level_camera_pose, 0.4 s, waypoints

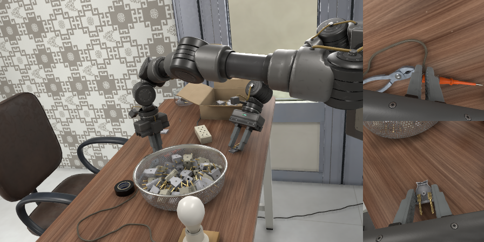R 108 569 1021, -51 71 -48, -68 0 73, 30. L -164 554 1035, 6 100 -8, 80 0 60, 8. Camera 1335, -6 40 91, 99 14 0
R527642505449571452432500573030 L459638509506600492580500560008

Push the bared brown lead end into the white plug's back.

R527642505449571452432500573001 L458641509506600492580500560009
